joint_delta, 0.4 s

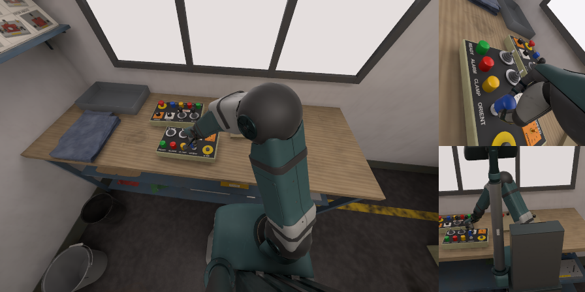R joints -41 25 118 0 0, 455 364 114, 0 1 -100, 76 65 0, 16, tips 15 25 124, 15 67 125, 6 45 63. Torso joints 607. Base. Camera 11 180 747, 57 5 -82, 9 -100 0

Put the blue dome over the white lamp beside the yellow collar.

R500525498477500485t500514497i503486496m500500500 B500500500
